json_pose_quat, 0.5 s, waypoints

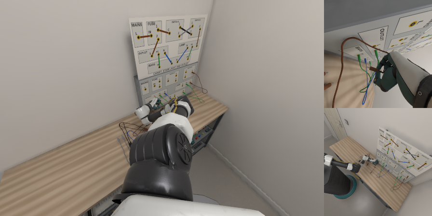R 87 -764 148, -64 -43 -63, 12 -87 47, 0, tips 17 36 106, 19 56 108, 7 45 63, -10 43 56, -22 42 51. Base. Head -84 43. Camera -3 -90 749, 8 -73 -68, -99 -10 0
{"arm": {"position": [0.087, -0.764, 0.148], "rotation": [0.250, 0.903, -0.027, -0.347], "gripper": 0.000, "thumb": [0.017, 0.036, 0.106], "index": [0.019, 0.056, 0.108], "middle": [0.007, 0.045, 0.063], "ring": [-0.010, 0.043, 0.056], "little": [-0.022, 0.042, 0.051]}, "base": [0.000, 0.000, 0.000], "head": [-1.467, 0.748]}

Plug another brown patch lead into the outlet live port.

{"arm": {"position": [0.087, -0.783, 0.148], "rotation": [0.356, 0.904, -0.192, -0.140], "thumb": [0.018, 0.044, 0.101], "index": [0.020, 0.048, 0.103]}, "head": [-1.465, 0.748]}
